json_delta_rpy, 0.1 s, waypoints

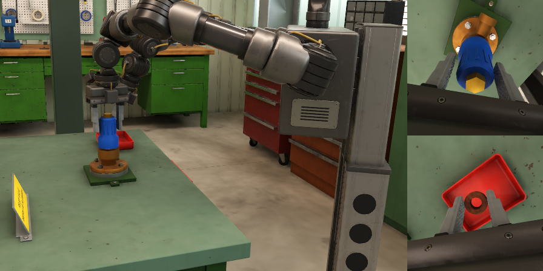R 712 -161 99, 38 6 -92, 16 -99 0, 35. L 620 128 149, 0 0 -100, -74 -67 0, 60. Base. Camera 124 1381 499, 16 -95 -27, -98 -18 3

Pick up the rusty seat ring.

{"right": {"position": {"x": 1.1, "y": -3.4, "z": -0.7}, "rotation": {"roll": -0.1, "pitch": -0.1, "yaw": 0.2}, "grip": 0.00}, "left": {"position": {"x": -0.1, "y": 0.1, "z": -0.3}, "rotation": {"roll": 0.0, "pitch": 0.0, "yaw": 40.6}}}
